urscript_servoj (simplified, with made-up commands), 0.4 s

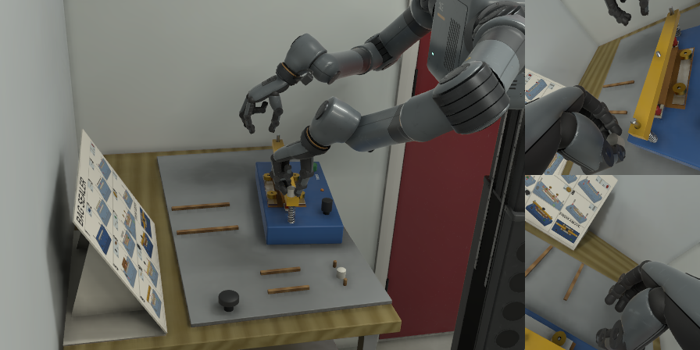R joints 18 47 -42 124 15 -79 59, 521 -151 208, 0 0 -100, 100 0 0, 34, tips 16 22 124, 26 72 125, 6 72 125, -13 40 67. L joints 54 76 -92 130 23 -36 60, 460 120 172, 0 1 -100, -78 62 1, 11, tips 17 -33 123, 25 -61 124, 6 -60 125, -14 -43 56. Torso joints 851. Base. Camera 591 1430 840, -4 -90 -44, -100 3 3
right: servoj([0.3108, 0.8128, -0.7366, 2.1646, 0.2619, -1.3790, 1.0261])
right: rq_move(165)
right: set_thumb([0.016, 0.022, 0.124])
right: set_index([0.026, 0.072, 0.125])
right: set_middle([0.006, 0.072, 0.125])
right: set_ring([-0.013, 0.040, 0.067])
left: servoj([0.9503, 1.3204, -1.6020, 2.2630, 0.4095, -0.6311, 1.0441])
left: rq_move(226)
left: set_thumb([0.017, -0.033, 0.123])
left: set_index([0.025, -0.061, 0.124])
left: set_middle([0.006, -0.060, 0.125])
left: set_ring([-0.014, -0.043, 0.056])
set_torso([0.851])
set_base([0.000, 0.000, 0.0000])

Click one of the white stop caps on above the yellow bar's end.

right: servoj([0.3103, 0.8113, -0.7393, 2.1655, 0.2582, -1.3803, 1.0280])
right: rq_move(164)
right: set_index([0.025, 0.073, 0.125])
right: set_middle([0.006, 0.073, 0.125])
left: servoj([1.1593, 1.2745, -1.7225, 2.2609, 0.6911, -0.4877, 0.6798])
left: rq_move(255)
left: set_thumb([0.018, -0.043, 0.121])
left: set_index([0.025, -0.056, 0.123])
left: set_middle([0.006, -0.054, 0.122])
left: set_ring([-0.013, -0.042, 0.057])
set_base([0.000, 0.000, -0.0004])
